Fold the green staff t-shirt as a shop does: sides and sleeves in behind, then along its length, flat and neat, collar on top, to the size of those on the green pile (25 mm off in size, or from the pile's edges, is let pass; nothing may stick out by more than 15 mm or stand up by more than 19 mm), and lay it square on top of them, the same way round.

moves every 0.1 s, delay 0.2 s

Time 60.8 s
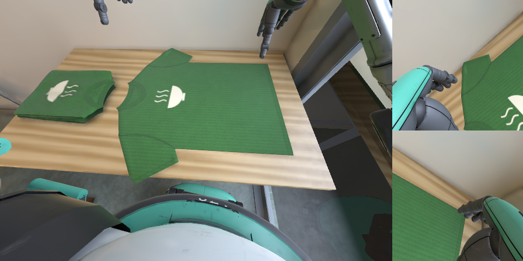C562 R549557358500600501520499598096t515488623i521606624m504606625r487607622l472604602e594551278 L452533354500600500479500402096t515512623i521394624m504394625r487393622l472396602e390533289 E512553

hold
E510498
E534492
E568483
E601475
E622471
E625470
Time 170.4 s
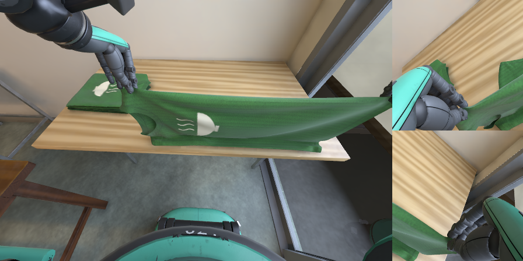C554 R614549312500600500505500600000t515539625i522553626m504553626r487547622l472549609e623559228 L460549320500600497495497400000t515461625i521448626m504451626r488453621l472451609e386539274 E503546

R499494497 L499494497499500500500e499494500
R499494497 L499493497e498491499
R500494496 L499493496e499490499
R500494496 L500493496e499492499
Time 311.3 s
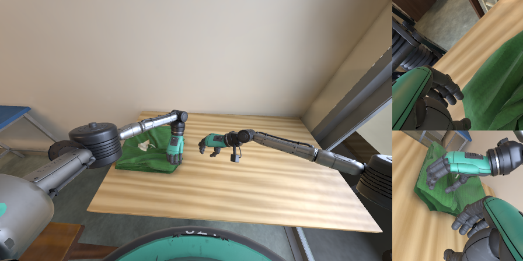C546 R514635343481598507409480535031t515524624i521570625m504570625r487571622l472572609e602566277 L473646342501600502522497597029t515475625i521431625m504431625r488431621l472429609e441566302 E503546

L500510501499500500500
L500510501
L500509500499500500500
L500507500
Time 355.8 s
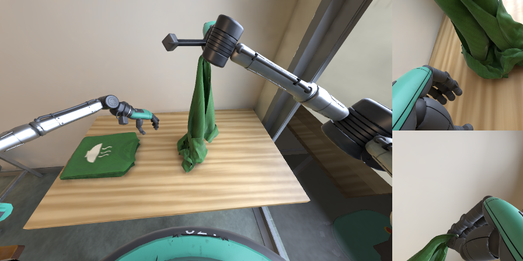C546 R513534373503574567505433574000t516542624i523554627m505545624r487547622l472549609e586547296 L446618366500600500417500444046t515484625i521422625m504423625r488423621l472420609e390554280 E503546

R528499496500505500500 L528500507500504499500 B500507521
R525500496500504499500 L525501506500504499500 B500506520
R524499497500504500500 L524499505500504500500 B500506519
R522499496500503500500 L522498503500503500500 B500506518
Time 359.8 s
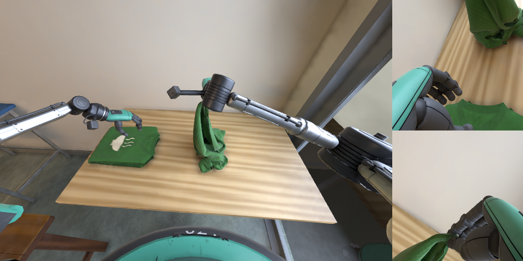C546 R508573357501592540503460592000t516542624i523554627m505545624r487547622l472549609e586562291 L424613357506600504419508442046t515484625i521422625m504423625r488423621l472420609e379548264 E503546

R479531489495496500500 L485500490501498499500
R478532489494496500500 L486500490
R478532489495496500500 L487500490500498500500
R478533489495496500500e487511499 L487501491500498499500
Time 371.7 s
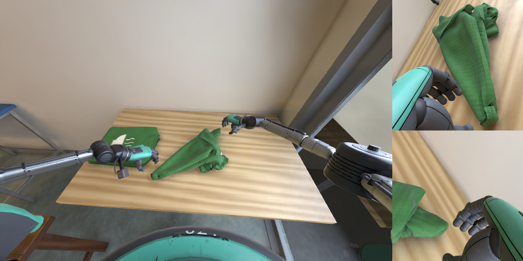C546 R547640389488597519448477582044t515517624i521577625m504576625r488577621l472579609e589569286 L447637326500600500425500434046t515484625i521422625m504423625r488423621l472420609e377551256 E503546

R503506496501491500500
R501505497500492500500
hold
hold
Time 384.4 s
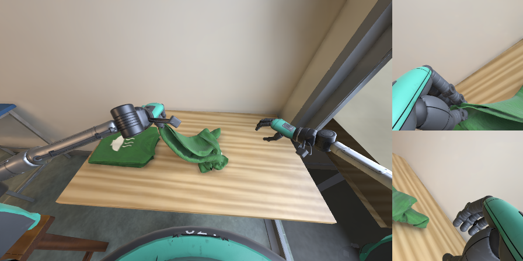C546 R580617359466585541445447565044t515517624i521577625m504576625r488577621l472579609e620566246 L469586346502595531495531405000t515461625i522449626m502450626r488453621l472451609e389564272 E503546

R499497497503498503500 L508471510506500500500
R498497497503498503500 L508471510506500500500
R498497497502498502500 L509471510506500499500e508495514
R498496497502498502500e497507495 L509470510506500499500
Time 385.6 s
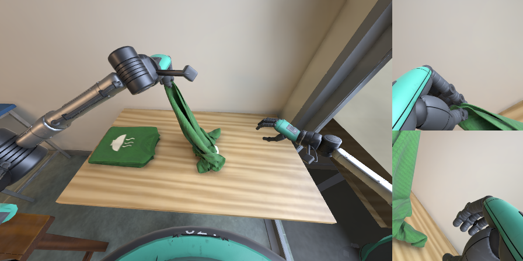C546 R578613356453575547447434553044t515517624i521577625m504576625r488577621l472579609e616575241 L479550359503584554495554416000t515461625i522449626m504450626r488453621l472451609e401558289 E503546

R498497497503499503500 L509469509507500500500
R498496497503498503500 L508470508507500500500
R498497496503498503500 L508470508507500500500
R499497497502498503500e494508498 L508470508507500499500
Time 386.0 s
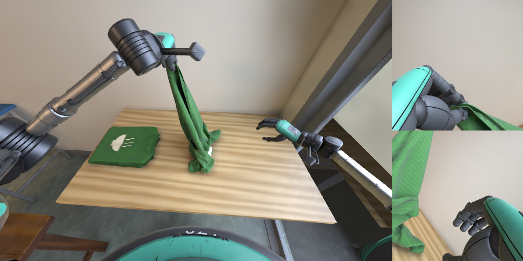C546 R577611355450572548448430549044t515517624i521577625m504576625r488577621l472579609e614577240 L483537363503579561495561421000t515461625i522449626m504450626r488453621l472451609e406555295 E503546

R499497497502498503500 L507471508507500499500
R499497497502498502500 L507471508506500499500
R498497497502498502500 L508471508506500500500
R498497497502498502500 L507472508507500500500e510486508
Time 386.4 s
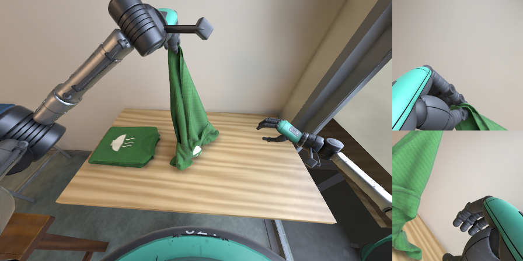C546 R576610353446568549450427546044t515517624i521577625m504576625r488577621l472579609e612580239 L486525367504574568496568426000t515461625i522449626m504450626r488453621l472451609e411551299 E503546

R499497497502499503500 L507473507507500500500
R499497497502499503500e494508498 L506474506506500499500
R498497497502498502500 L507474506506500499500
R498496498502498502500e492508500 L506475506506500500500
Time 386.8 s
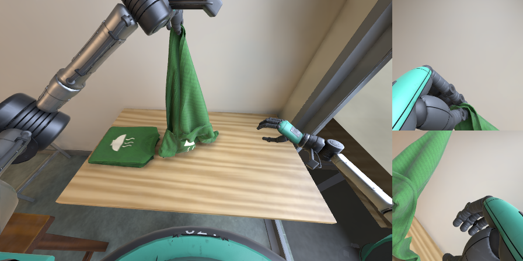C546 R576609352443565550451424543044t515517624i521577625m504576625r488577621l472579609e611582239 L489514371504568574496574433000t515461625i522450626m504450626r488453621l472451609e415546302 E503546

R498497498502499502500e493507500 L506476506506501500500
R499498498502499502500e494506499 L505478506505500500500
R499498497502499502500 L505479505505500499500
R499497498502499502500 L505480504505500499500
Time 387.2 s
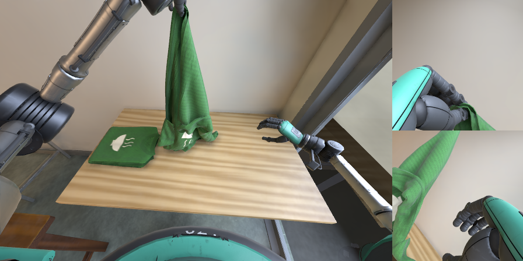C546 R575608351440562551452421539044t515517624i521577625m504576625r488577621l472579609e608584239 L492504373504562578496579438000t515461625i522450626m504451626r488453621l472451609e419542304 E503546

R499498498501499502500 L505480504505500500500
R499498498501499502500 L505482504505500500500
R499498498501499502500 L504484504504500500500
R499498498501499501500 L503485503504500500500
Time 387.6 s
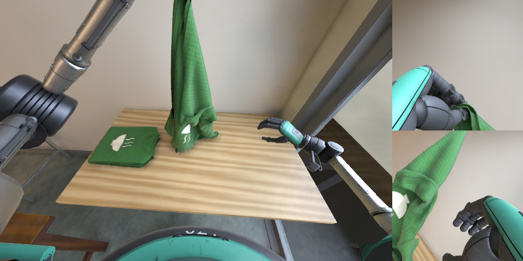C546 R575606351437559551454419537044t515517624i521577625m504576625r488577621l472579609e607585238 L494496376505557582497582444000t515461625i522450626m504451626r488453621l472451609e422539305 E503546

R499498499501499501500 L503486502504500500500
L502492501
hold
hold
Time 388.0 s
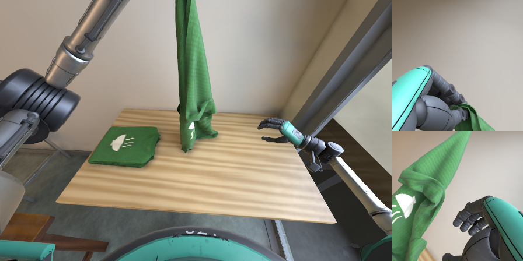C546 R574606350436557551455418536044t515517624i521577625m504576625r488577621l472579609e607586239 L495491377505553585497585447000t515461625i522450626m504451626r488453621l472451609e424537306 E503546

hold
hold
hold
hold
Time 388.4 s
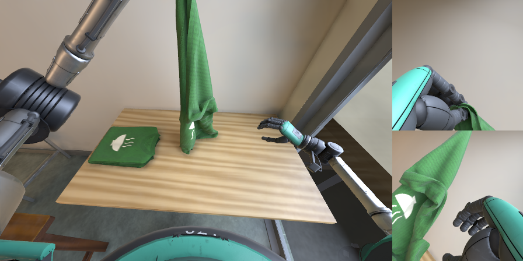C546 R574606350436557551455418536044t515517624i521577625m504576625r488577621l472579609e607586239 L495491377505553585497585447000t515461625i522450626m504451626r488453621l472451609e424537306 E503546

hold
hold
hold
hold
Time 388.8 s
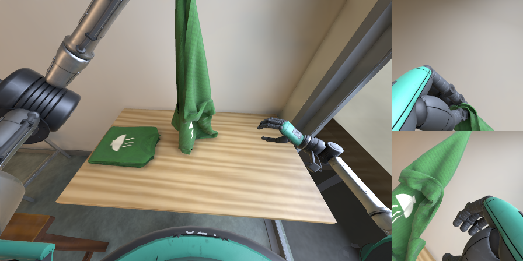C546 R574606350436557551455418536044t515517624i521577625m504576625r488577621l472579609e607586239 L495491377505553585497585447000t515461625i522450626m504451626r488453621l472451609e424537306 E503546

hold
hold
hold
hold
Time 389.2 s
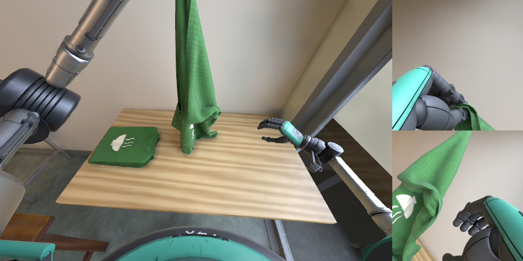C546 R574606350436557551455418536044t515517624i521577625m504576625r488577621l472579609e607586239 L495491377505553585497585447000t515461625i522450626m504451626r488453621l472451609e424537306 E503546

hold
hold
hold
hold
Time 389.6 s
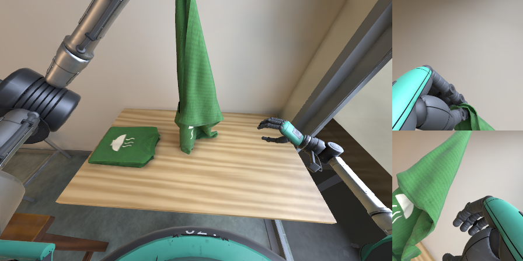C546 R574606350436557551455418536044t515517624i521577625m504576625r488577621l472579609e607586239 L495491377505553585497585447000t515461625i522450626m504451626r488453621l472451609e424537306 E503546

hold
hold
hold
hold
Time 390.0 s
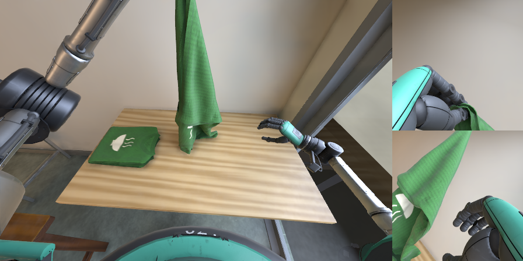C546 R574606350436557551455418536044t515517624i521577625m504576625r488577621l472579609e607586239 L495491377505553585497585447000t515461625i522450626m504451626r488453621l472451609e424537306 E503546

hold
hold
hold
hold
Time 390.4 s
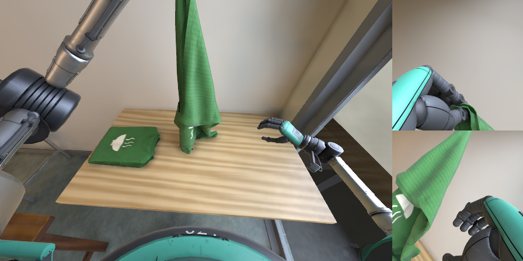C546 R574606350436557551455418536044t515517624i521577625m504576625r488577621l472579609e607586239 L495491377505553585497585447000t515461625i522450626m504451626r488453621l472451609e424537306 E503546

hold
hold
hold
hold
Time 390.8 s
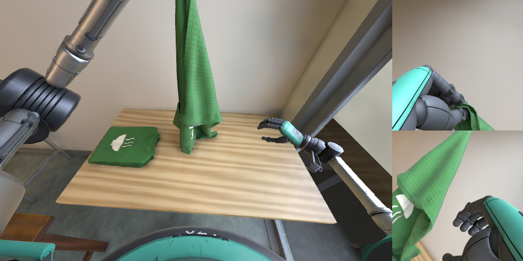C546 R574606350436557551455418536044t515517624i521577625m504576625r488577621l472579609e607586239 L495491377505553585497585447000t515461625i522450626m504451626r488453621l472451609e424537306 E503546

hold
hold
hold
hold
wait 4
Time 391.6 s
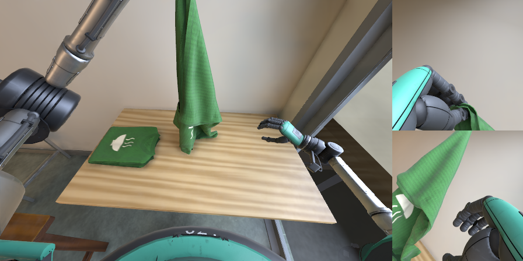C546 R574606350436557551455418536044t515517624i521577625m504576625r488577621l472579609e607586239 L495491377505553585497585447000t515461625i522450626m504451626r488453621l472451609e424537306 E503546

hold
hold
hold
hold
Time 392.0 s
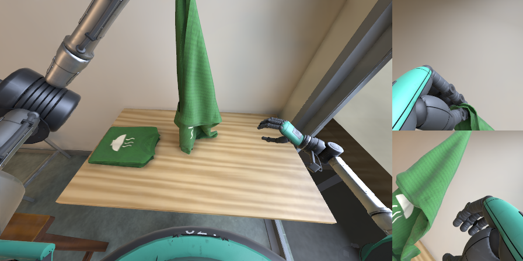C546 R574606350436557551455418536044t515517624i521577625m504576625r488577621l472579609e607586239 L495491377505553585497585447000t515461625i522450626m504451626r488453621l472451609e424537306 E503546

R499499499t500499500m500501500r500501500
R496498497499500498500t500498500i500502500m500502500r500502500l500502500
R491496495498500497500
R488495492497501496500
R486494491497501495500
R485493491497501494500
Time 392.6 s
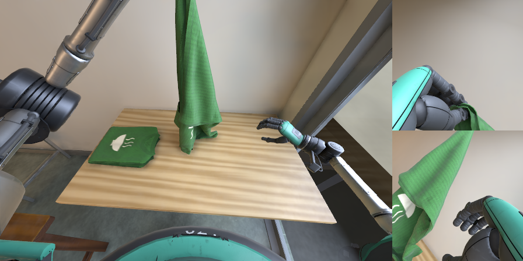C546 R572605349437560550453420537047t515516624i521578625m504578625r488578621l472581609e609584236 L495491377505553585497585447000t515461625i522450626m504451626r488453621l472451609e424537306 E503546

R483493491497501494500
R482493490496501494500 L500499500
R481492490496501494500e516480493
R479492490496501493500
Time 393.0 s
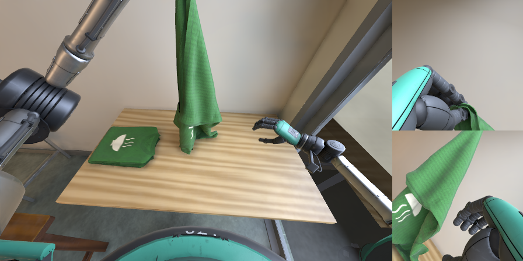C546 R566603345444567548447426542047t515516624i521578625m504578625r488579621l472581609e613580231 L495491377505553585497585447000t515461625i522450626m504451626r488453621l472451609e424537306 E503546

R478492489496501492500
R477491489496502492500
R475491490497502492500
R474491491497501492500
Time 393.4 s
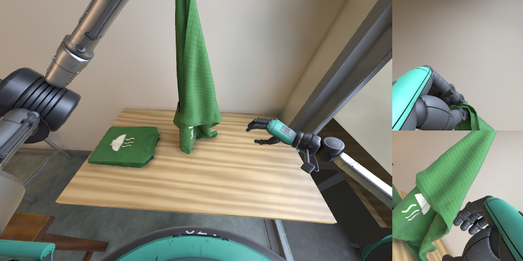C546 R557600341452576545441435547047t515516624i521578625m504578625r488579621l472581609e620569230 L495491377505553585497585447000t515461625i522450626m504451626r488453621l472451609e424537306 E503546

R474492492497501492500
R477493493497502492500
R478493494497502493500
R478493494498501493500
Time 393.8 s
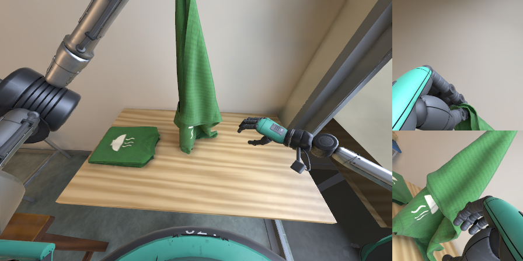C546 R547597337462583542435444551047t515516624i521578625m504578625r488579621l472581609e626554237 L495491377505553585497585447000t515461625i522450626m504451626r488453621l472451609e424537306 E503546

R474493495498501493500
R472492498498502492500e491521515
R471491501498503491500
R470491502498503491500
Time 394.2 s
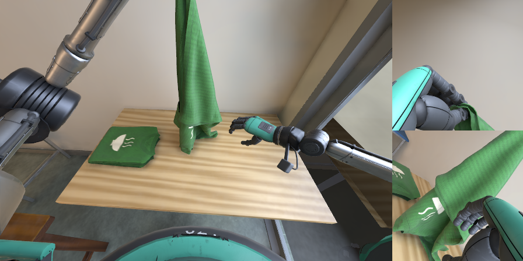C546 R538595335472587540430453554047t515516624i521578625m504578625r488579621l472581609e625556243 L495491377505553585497585447000t515461625i522450626m504451626r488453621l472451609e424537306 E503546

R469492502499503491500
R468492502499503490500
R467491502500503490500
R467490502500503490500
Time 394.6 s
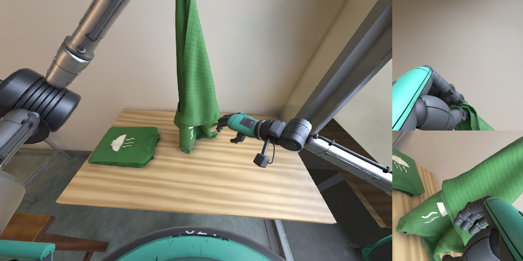C546 R526592336485591539427463558047t515516624i521578625m504578625r488579621l472581609e616569253 L495491377505553585497585447000t515461625i522450626m504451626r488453621l472451609e424537306 E503546

R466491501501503490500
R466492501501503490500
R466493501501503490500
R467493501501503490500
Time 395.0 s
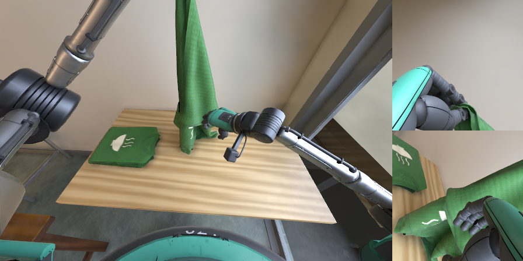C546 R513588336500592539425474561047t515516624i521578625m504578625r488579621l472581609e601578268 L495491377505553585497585447000t515461625i522450626m504451626r488453621l472451609e424537306 E503546

R468494501501502490500
R469495501502502491500
R470496501502501491500
R472497501502501492500
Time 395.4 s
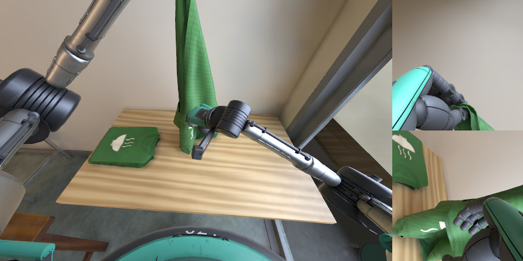C546 R500586337514590540424484563047t515516624i521578625m504578625r488579621l472581609e585579281 L495491377505553585497585447000t515461625i522450626m504451626r488453621l472451609e424537306 E503546

R474498501502501492500
R475499501502501493500
R476499504503500493500
R478500508503500493500e476490513
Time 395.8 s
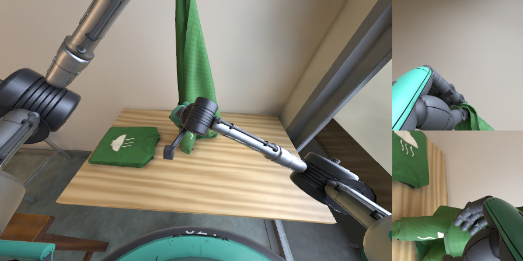C546 R489585338525587543424491565047t515516624i521578625m504578625r488579621l472581609e571577288 L495491377505553585497585447000t515461625i522450626m504451626r488453621l472451609e424537306 E503546

R481501511502500494500
R482501514502500495500
R484501516502500495500
R485502516503500495500
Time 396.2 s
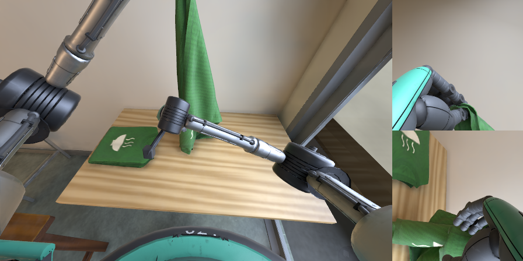C546 R481585341534583545424496565047t515516624i521578625m504578625r488579621l472581609e561572293 L495491377505553585497585447000t515461625i522450626m504451626r488453621l472451609e424537306 E503546

R487502515503500496500
R488502514502500496500
R489501513502500497500
R491501510502500498500
